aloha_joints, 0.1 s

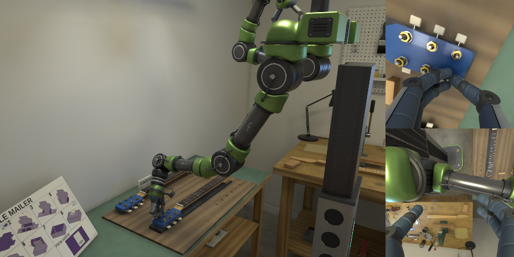R joints 14 93 114 9 104 -9, 221 -274 1747, -17 4 -98, 99 0 -17, 90, tips 0 -54 146, 12 53 147, -12 53 147. L joints -3 22 59 -38 -92 -73, 577 262 928, 0 -1 -100, -21 98 -1, 0, tips 0 7 144, 12 -5 145, -12 -4 145. Torso joints 836. Base. Camera -214 1189 1672, 53 -81 -27, -84 -55 1
[-0.051, 0.389, 1.023, -0.663, -1.609, -1.270, 0.00, 0.000, 0.007, 0.144, 0.012, -0.005, 0.145, -0.012, -0.004, 0.145, 0.249, 1.618, 1.993, 0.163, 1.811, -0.152, 0.71, 0.000, -0.054, 0.146, 0.012, 0.053, 0.147, -0.012, 0.053, 0.147, 0.836, 0.000, 0.000, 0.000]

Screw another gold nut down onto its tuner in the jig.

[-0.050, 0.254, 1.214, -0.683, -1.257, -1.788, 0.00, 0.000, 0.003, 0.143, 0.012, -0.004, 0.145, -0.012, -0.004, 0.145, 0.249, 1.618, 1.991, 0.164, 1.813, -0.152, 0.71, 0.000, -0.054, 0.146, 0.012, 0.053, 0.147, -0.012, 0.053, 0.147, 0.835, 0.000, 0.000, 0.000]
